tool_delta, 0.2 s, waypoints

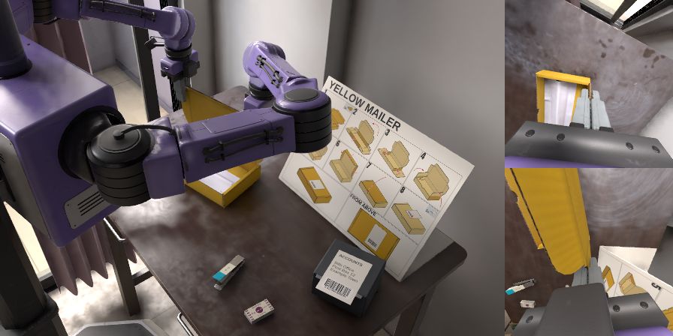R 28 801 1010, 1 100 0, 63 0 78, 6. L -188 802 1185, -1 100 1, 63 0 78, 6. Base. Camera 957, 0 67 74, 100 0 0

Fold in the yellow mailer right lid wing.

R500499500499501513494 L499499500500499487494 B500500500
